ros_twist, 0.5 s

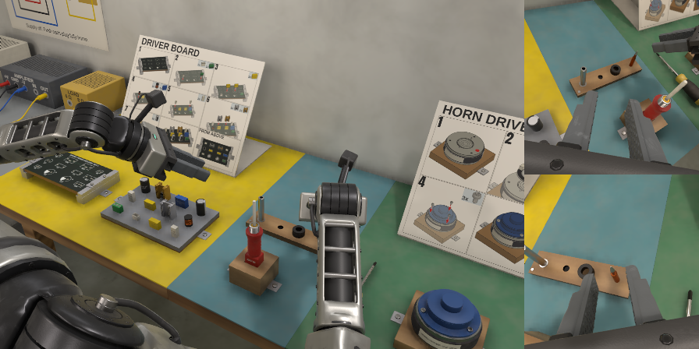R 617 -159 125, 65 37 -67, 48 -87 -1, 30. L 493 51 211, 67 -47 -58, -57 -82 0, 29. Base. Camera -53 -470 691, 69 48 -55, 57 -82 1

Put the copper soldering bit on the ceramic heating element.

right_twist: {linear: {x: 0.033, y: 0.030, z: -0.046}, angular: {x: -0.02, y: 0.01, z: -0.02}}
right_gripper: {position: 0.030}
left_twist: {linear: {x: 0.021, y: 0.072, z: 0.009}, angular: {x: -0.03, y: -0.02, z: -0.03}}
left_gripper: {position: 0.029}
cmd_vel: {linear: {x: 0.000, y: 0.000}, angular: {z: 0.000}}
